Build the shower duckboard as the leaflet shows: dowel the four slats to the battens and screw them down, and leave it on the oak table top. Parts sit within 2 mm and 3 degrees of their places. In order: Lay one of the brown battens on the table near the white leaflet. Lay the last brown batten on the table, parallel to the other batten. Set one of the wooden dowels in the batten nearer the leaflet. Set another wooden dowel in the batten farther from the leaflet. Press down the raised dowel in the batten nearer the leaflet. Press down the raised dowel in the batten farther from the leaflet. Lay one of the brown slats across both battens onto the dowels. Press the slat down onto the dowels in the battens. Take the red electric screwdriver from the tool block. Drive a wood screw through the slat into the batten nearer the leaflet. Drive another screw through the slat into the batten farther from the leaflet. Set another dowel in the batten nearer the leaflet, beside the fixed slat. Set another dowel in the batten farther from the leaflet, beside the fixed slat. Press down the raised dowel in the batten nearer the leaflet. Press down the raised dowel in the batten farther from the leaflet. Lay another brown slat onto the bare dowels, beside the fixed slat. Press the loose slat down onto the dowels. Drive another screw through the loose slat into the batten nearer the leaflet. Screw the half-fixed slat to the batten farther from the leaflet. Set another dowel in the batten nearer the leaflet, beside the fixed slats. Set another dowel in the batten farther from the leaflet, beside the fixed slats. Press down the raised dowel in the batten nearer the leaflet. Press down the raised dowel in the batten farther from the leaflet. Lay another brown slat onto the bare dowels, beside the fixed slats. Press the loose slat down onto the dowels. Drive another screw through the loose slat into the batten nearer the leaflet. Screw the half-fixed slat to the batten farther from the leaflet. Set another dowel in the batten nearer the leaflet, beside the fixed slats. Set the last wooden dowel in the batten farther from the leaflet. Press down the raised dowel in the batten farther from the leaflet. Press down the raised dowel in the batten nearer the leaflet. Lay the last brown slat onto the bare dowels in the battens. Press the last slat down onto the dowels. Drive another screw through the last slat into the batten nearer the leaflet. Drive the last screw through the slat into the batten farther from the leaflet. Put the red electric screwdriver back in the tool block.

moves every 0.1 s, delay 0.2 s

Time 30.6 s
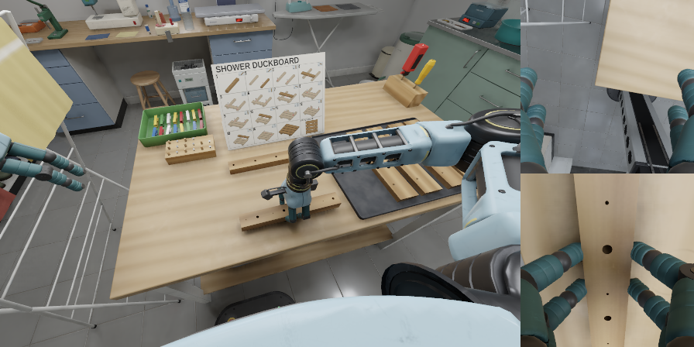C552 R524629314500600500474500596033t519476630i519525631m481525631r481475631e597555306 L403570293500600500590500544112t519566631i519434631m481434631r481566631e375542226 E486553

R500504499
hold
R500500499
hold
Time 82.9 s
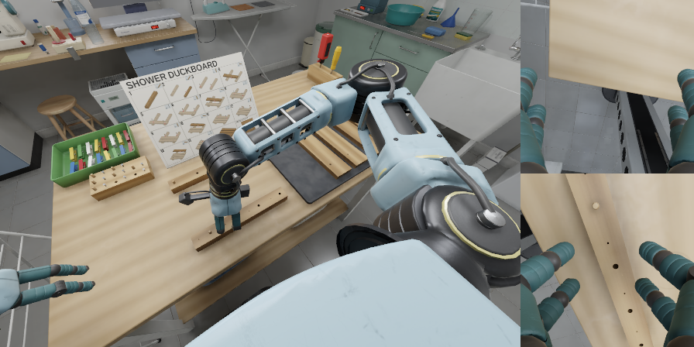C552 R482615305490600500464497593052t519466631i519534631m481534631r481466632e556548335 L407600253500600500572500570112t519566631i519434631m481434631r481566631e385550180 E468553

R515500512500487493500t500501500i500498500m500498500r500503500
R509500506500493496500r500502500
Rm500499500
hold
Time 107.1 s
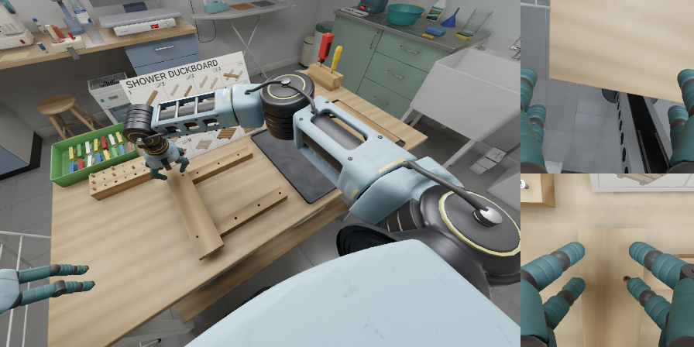C552 R432615344484596524584500554036t519474631i519526631m481526632r481471633e519547328 L407600253500600500572500570112t519566631i519434631m481434631r481566631e386549179 E468553

R569467501493505496500
R573475501493505496500
R576483500493505495500
R578492500493505495500
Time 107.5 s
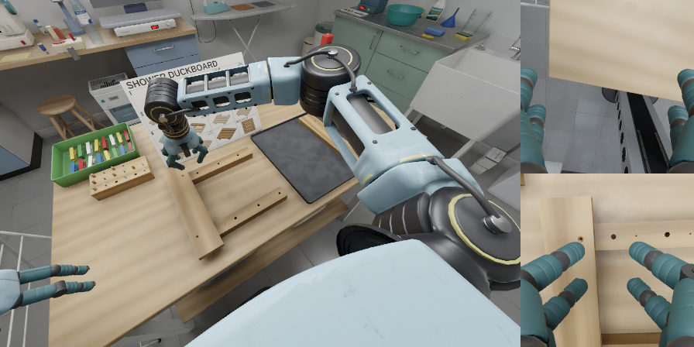C552 R453603344487597519587502550036t519474631i519526631m481526631r481474631e539541334 L407600253500600500572500570112t519566631i519434631m481434631r481566631e385549179 E468553

R579496500493505495500
R580499500493505496500
R580500500492504496500
R579501500493504495500
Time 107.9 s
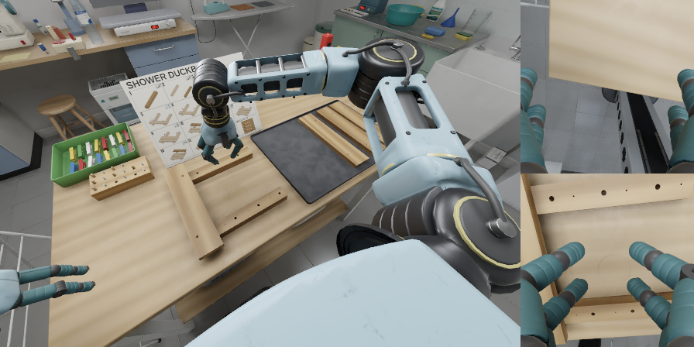C552 R480600345492599513589501545036t519474631i519526631m481526631r481474631e564541333 L407600253500600500572500570112t519566631i519434631m481434631r481566631e385549180 E468553

R576500500493504495500
R569500499494504496500
R559500499494504496500
R544500499
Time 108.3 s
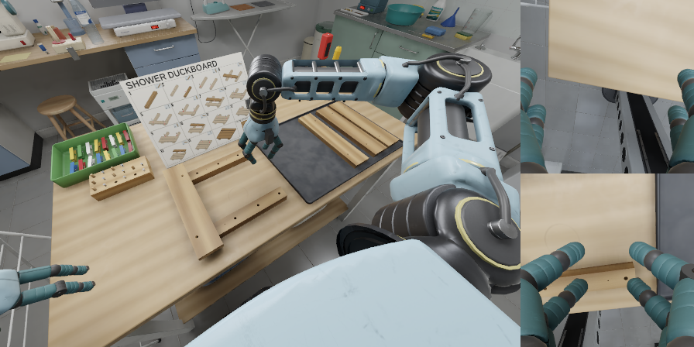C552 R507600345496600505592501540036t519474631i519526631m481526631r481474631e586546324 L407600253500600500572500570112t519566631i519434631m481434631r481566631e385549180 E468553

R531500500497502497500
R517500500498501498500
hold
hold
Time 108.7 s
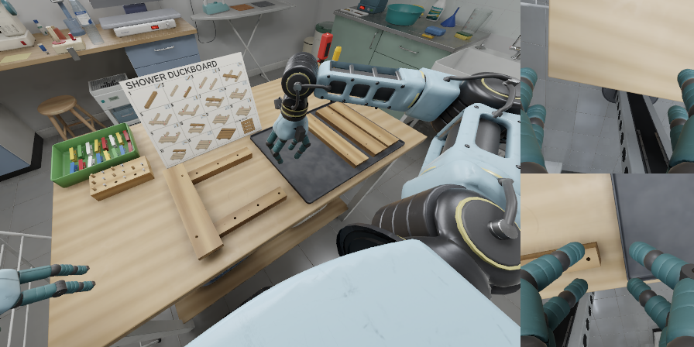C552 R520601345499600501593501537036t519474631i519526631m481526631r481474631e593548319 L407600253500600500572500570112t519566631i519434631m481434631r481566631e384549180 E468553

hold
hold
B500498500
B500495500
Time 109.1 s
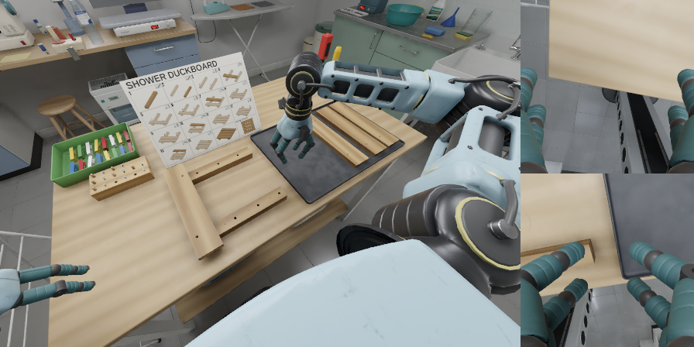C552 R522601345500600500593500537036t519474631i519526631m481526631r481474631e594548318 L407600253500600500572500570112t519566631i519434631m481434631r481566631e385549180 E468553

B500490500
B499486500
B499482500
B499479500
